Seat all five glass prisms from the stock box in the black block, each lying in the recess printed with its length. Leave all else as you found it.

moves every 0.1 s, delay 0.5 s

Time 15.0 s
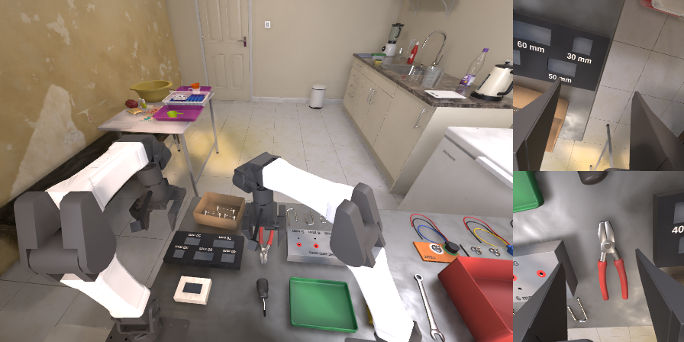C539 R503641335500600499400500509075 L429630343501600499400501510075

hold
R502500500 L503500503
R505500500 L508499508500501499500
R512499498 L515498517499502499500
R519497498 L522497526499504500500
R526494499 L528500532499504500500
R530493499 L532503534499505499500
R532493498 L534510537499505499500
R533495497 L535519539499505500500
R533496497 L535527538499505500500
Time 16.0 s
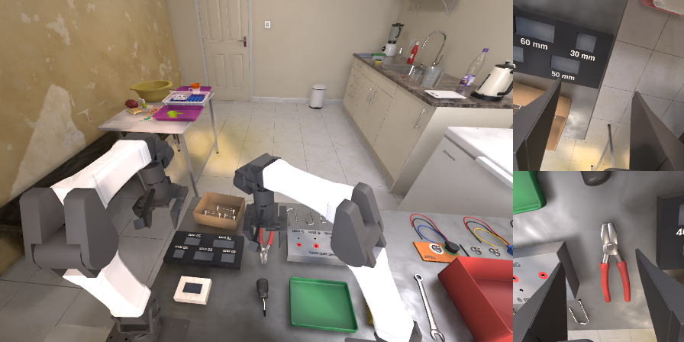C539 R505642335501600498400501509075 L432630345501600498401501511075

R533497497 L535531537499505499500
R531496497 L534529535499505499500
R527495498 L532524533499504500500
R521495499 L526518526499503500500
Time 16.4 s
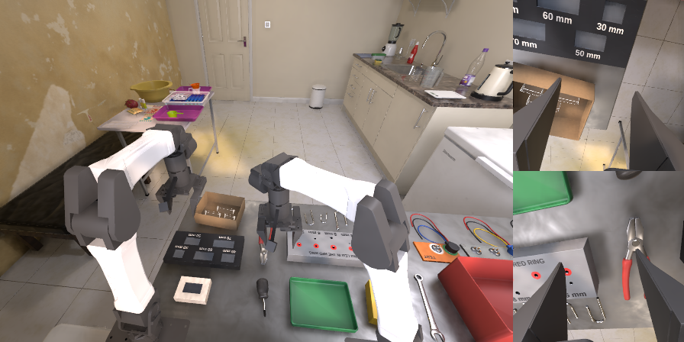C539 R515641334501600498400501509075 L443631359502600498402502517075

R514496499 L519513518498503500500
R508497500 L511508509
L506505504
hold
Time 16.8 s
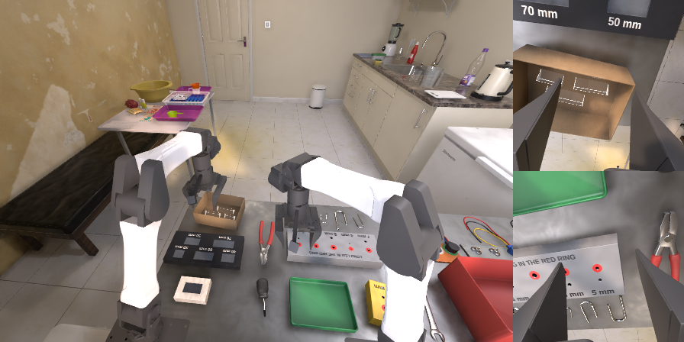C539 R528640333501600498400501509075 L456642373502600497403502524075

hold
L503502499500500500487
L506503495
L509505490501500499500
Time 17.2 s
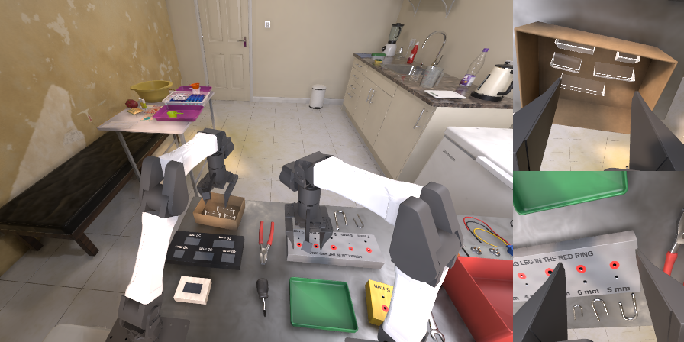C539 R534639332501600498400501509075 L463646381501600496404502527075

L512508485503500499500
L514511484505499499500
L514516486505499499500
L512522489
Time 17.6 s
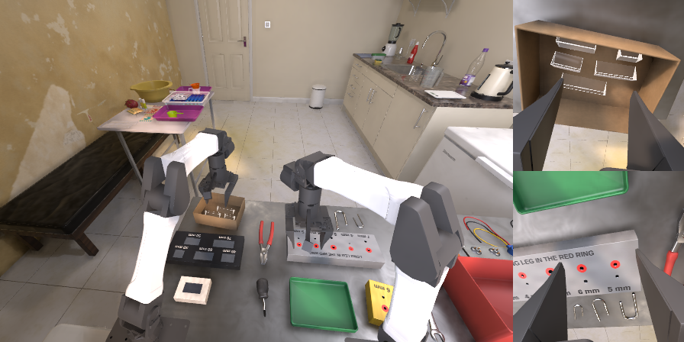C539 R534639332501600498400501509075 L464646382501600496404502528062

L507524493
L502523496
L500517498500500501500
L500512498
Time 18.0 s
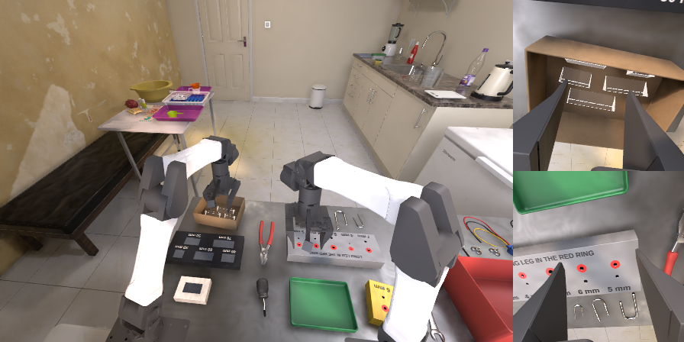C539 R534639332501600498400501509075 L467652377502600498404502527062

hold
hold
hold
L499505498499500501485
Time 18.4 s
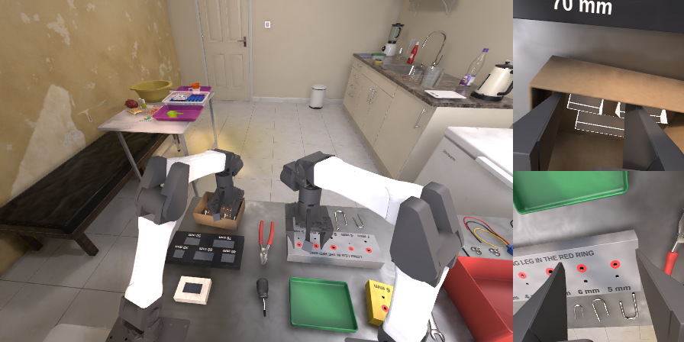C539 R534639332501600498400501509075 L470661374502600500404502527062

hold
L500505498
L500505498499500501496
hold
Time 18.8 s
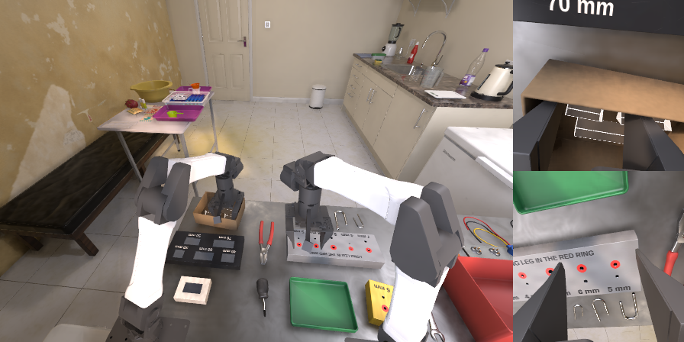C539 R534639332501600498400501509075 L471663374503600500404502527062

hold
hold
hold
L499498502
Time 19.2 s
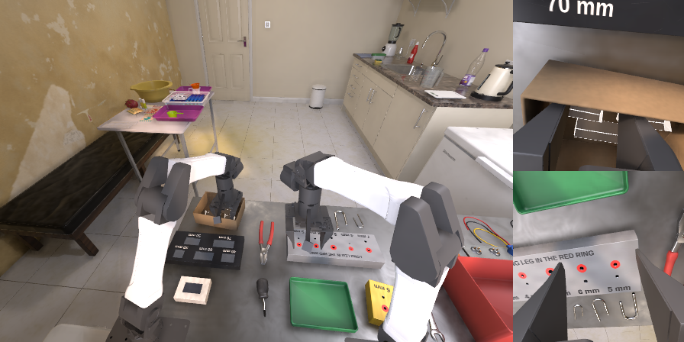C539 R534639332501600498400501509075 L470663374502600500404502527049

L498489506500499501500
L500473508501500500500
L500461508502500499500
L499460505
L497466501
L492477495501499500500
L486487488501498500500
L478492480502497500500
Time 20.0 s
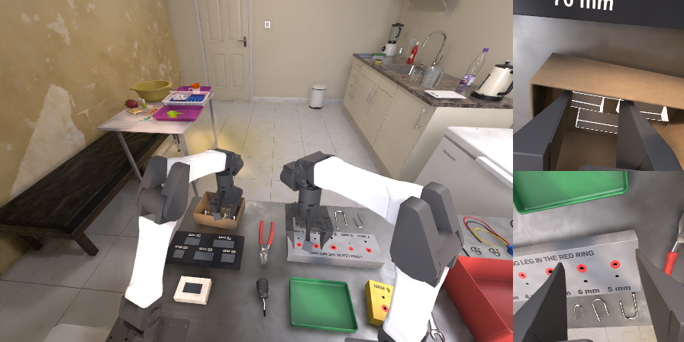C539 R534639332501600498400501509075 L470658375502600500404502527049

L471496474503496499500
L467501471503496499500
L466507470503495499500
L468512469503495499500
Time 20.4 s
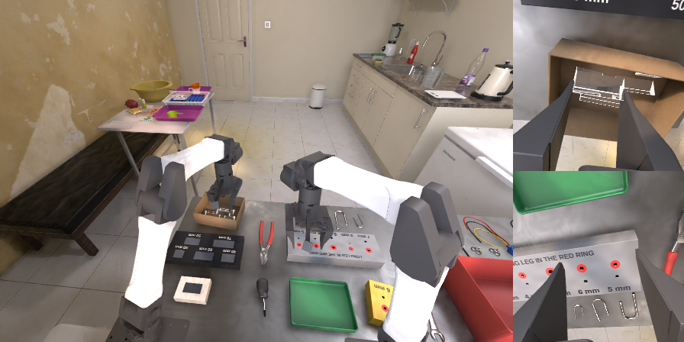C539 R534639332501600498400501509075 L470647375502600500404502526049

L470516470502496499500
L476516476502497499500
L482515483
L489510491501499499500
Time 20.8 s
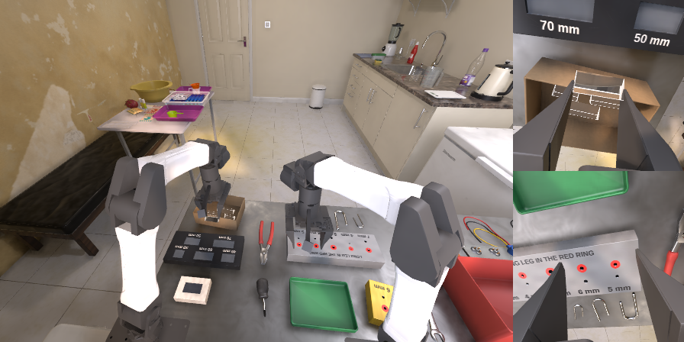C539 R534639332501600498400501509075 L461646367503600502402502522049

L495506497
hold
L500501499501500499500
hold
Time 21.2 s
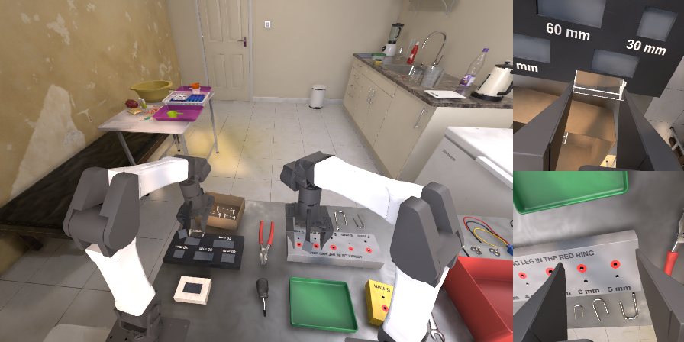C539 R534639332501600498400501509075 L448653355503600505401502515049

hold
L499501500500500501500
L498503500499500502500
L498505500498500502500
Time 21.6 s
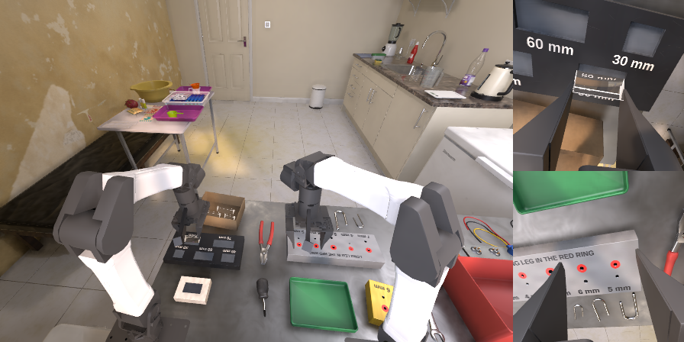C539 R534639332501600498400501509075 L445656353503600505401502515049

L499507499497500501500
L499507499496499501500
L499506499497500501500
hold
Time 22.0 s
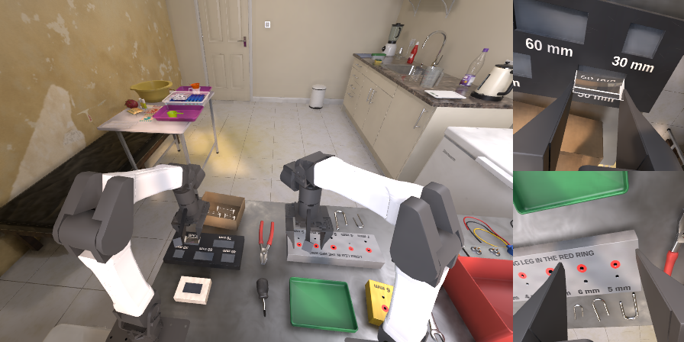C539 R534639332501600498400501509075 L445656353502600505401502515049

L500501501
hold
hold
L500501501499500500510
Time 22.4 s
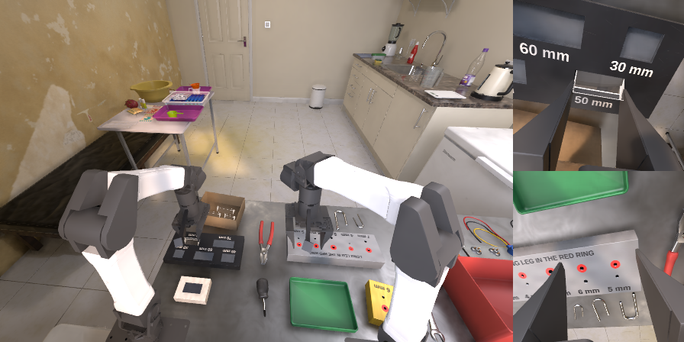C539 R534639332501600498400501509075 L445659352501600501401501514049

hold
L500501501
hold
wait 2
L500487503501501500500
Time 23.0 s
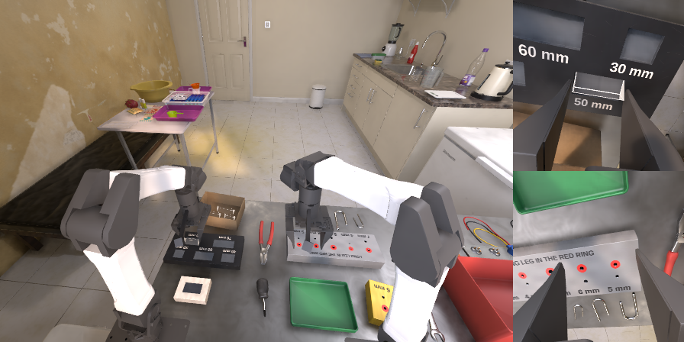C539 R534639332501600498400501509075 L445659352501600501401501514056

L501474505
L504469512500502499500
L507472518499502499479
L509482527497503500500
L511493535496504500500
L513501542495505500500
L514502544495506500500
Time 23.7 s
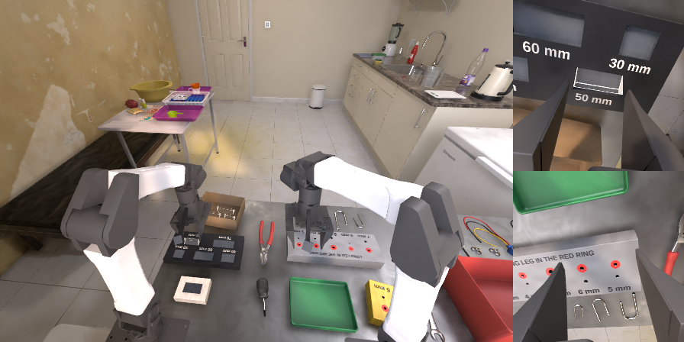C539 R534639332501600498400501509075 L445657352501600500401501515059

L513502541495505500500
L512503533495504500500
L508507521496503500500
L506511512
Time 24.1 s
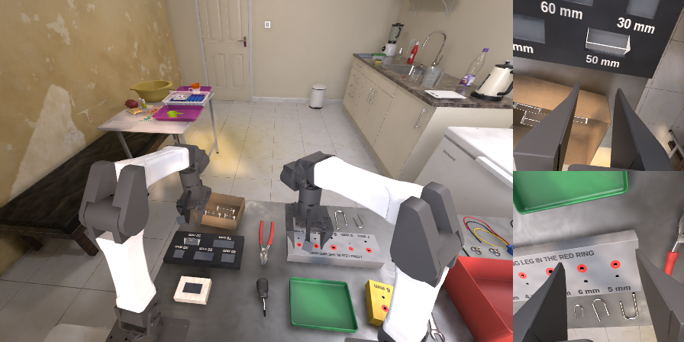C539 R534639332501600498400501509075 L447647361501600498402501517038

L504509505
hold
hold
hold
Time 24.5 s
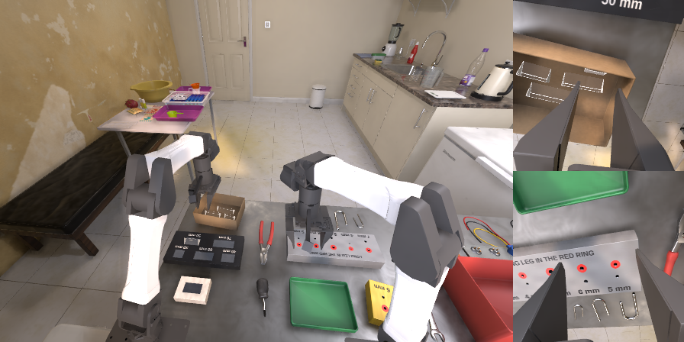C539 R534639332501600498400501509075 L452647378501600494403502523038

L502502496502501499500
L502504492505500498500
L500511487507500498500
L500516488508500498500
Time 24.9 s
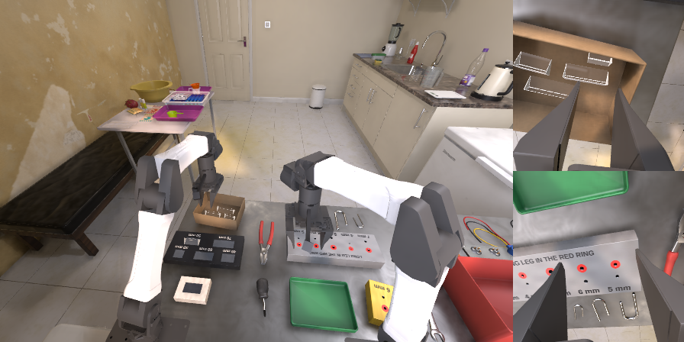C539 R534639332501600498400501509075 L453650382500600492403502524038

L500519493
L501520497
L501519499500500499500
L501516497
L502512497498500500500
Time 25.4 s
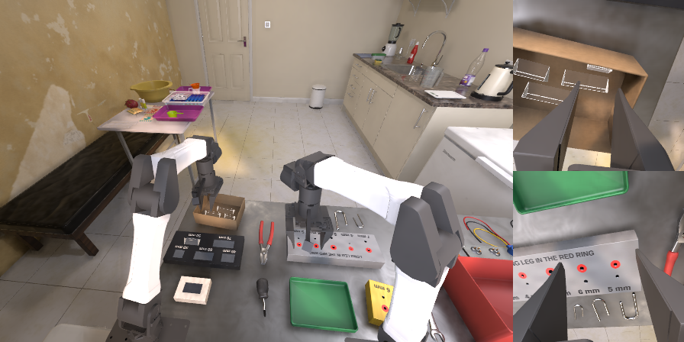C539 R534639332501600498400501509075 L453653380501600496403502524038

hold
L501506498498500500500
L501505498
L501505498499500500488
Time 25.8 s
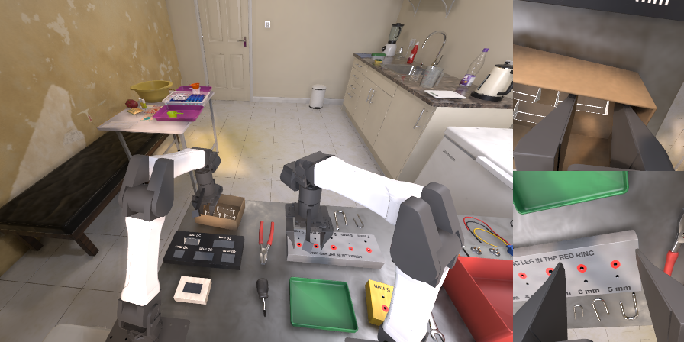C539 R534639332501600498400501509075 L452661378502600501403502524038

hold
hold
hold
hold
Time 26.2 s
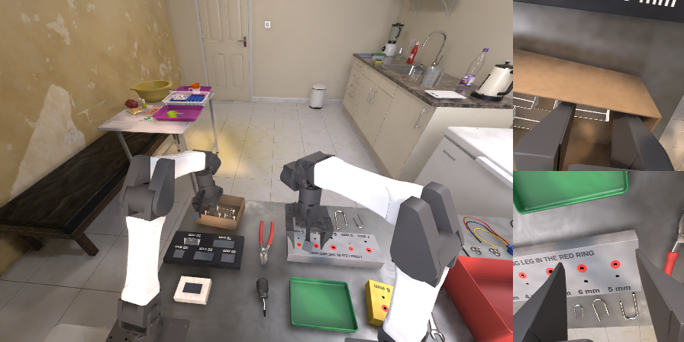C539 R534639332501600498400501509075 L453663378503600500403502524038

L501504498498500500496
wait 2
L501498501499500500500
L501489503
L503474505500500500500
L504462505501500499500
L502461502501500499500
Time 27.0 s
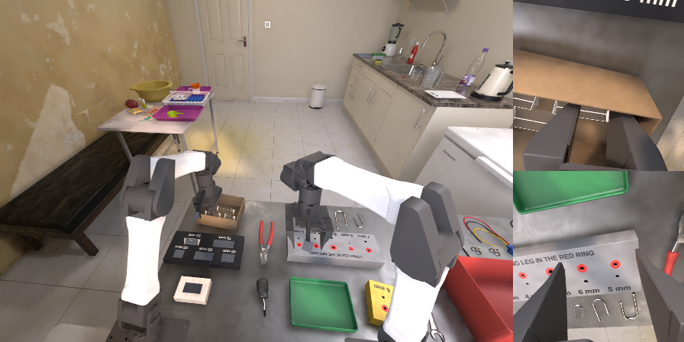C539 R534639332501600498400501509075 L452663378503600500403502524029

L500466499
L495475494501499500500
L492484487502498500500
L487491477503497500500
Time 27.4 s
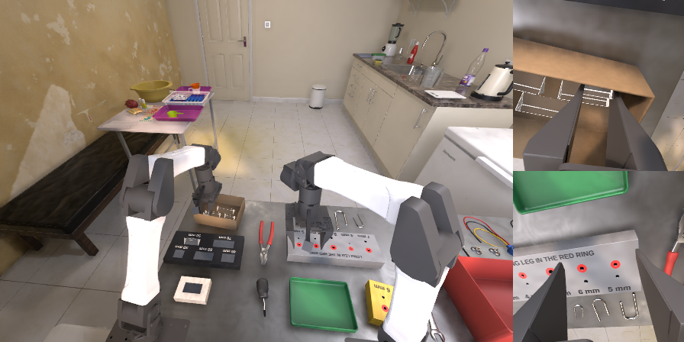C539 R534639332501600498400501509075 L453656379503600501403502524029

L482496468503497500500
L480499462503497500500
L480501459503497500500
L480504457
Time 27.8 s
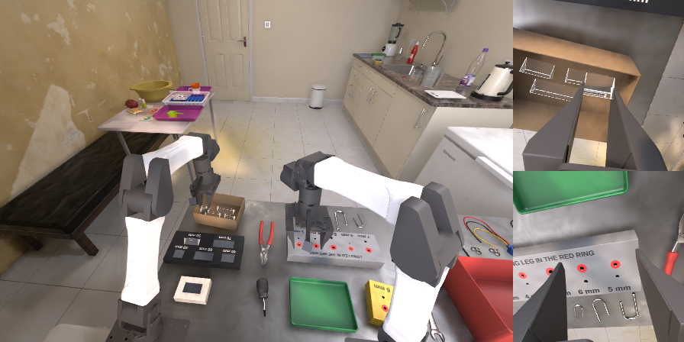C539 R534639332501600498400501509075 L452647378502600500403502523029

L481507457502497501500
L482512458502497501500
L483516461503497500500
L486518470
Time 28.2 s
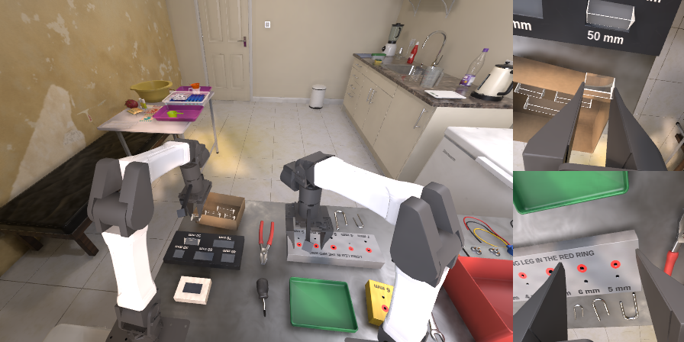C539 R534639332501600498400501509075 L446646365503600503402502520029

L491517481502499500500
L495513491
L497508496
L498504499
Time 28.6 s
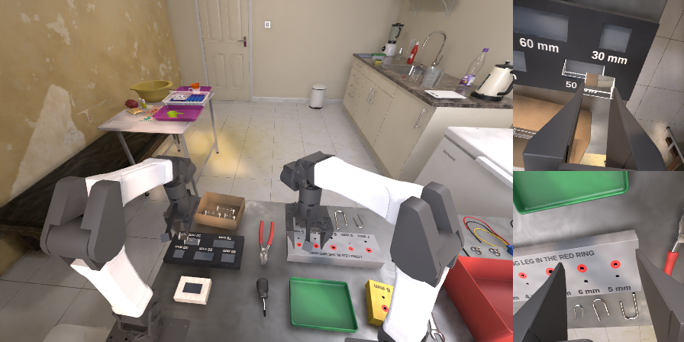C539 R534639332501600498400501509075 L439649349502600505401502516029

hold
hold
hold
L501502497498500499500
